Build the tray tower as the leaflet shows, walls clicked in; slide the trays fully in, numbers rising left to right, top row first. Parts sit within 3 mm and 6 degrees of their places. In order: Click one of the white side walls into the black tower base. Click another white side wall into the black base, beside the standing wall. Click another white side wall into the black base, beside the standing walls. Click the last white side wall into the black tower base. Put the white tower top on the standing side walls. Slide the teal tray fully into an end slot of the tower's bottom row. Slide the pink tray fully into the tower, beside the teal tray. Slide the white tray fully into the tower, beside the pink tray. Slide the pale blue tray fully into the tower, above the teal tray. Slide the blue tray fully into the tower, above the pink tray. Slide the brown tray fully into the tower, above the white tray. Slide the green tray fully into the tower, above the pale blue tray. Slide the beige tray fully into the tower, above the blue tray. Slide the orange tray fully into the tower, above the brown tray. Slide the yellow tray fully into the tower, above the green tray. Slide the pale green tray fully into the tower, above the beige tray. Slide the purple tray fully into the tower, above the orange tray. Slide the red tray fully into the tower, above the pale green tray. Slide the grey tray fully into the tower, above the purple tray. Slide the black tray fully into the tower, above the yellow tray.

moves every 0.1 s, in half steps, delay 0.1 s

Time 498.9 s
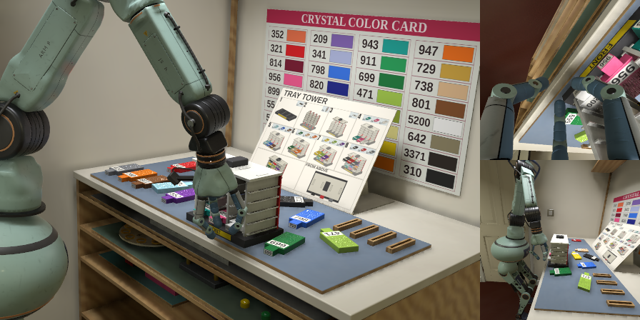C515 R495617550515598512567481572036t500473646i522514647m478513646e432491559

R422440556488436496500
R419436566488428496500
R418436572488424498500
R426446573488424498500
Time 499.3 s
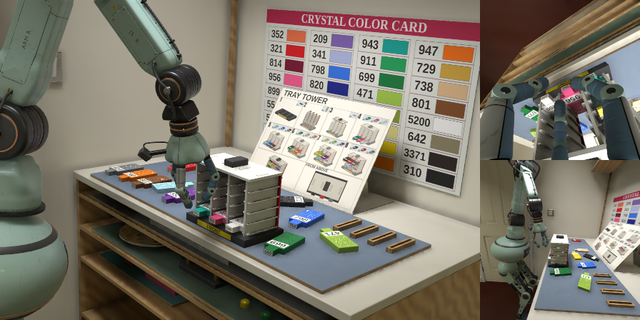C515 R478604562513599510524487596036t500473646i523513647m478513646e412482565

R433456576486424500500
R447470578488424502500
R461484582490424503500
R476498588490424503500
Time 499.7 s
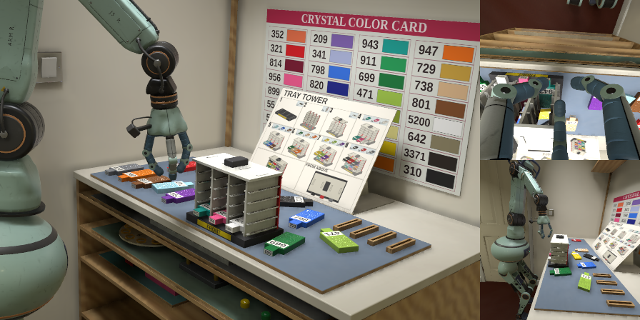C515 R465596579508599506467497594036t500473646i523513647m478513646e393478567

R489510597492424503500
R504522609494422503500
R515532615494424503500
R522538622496422501500
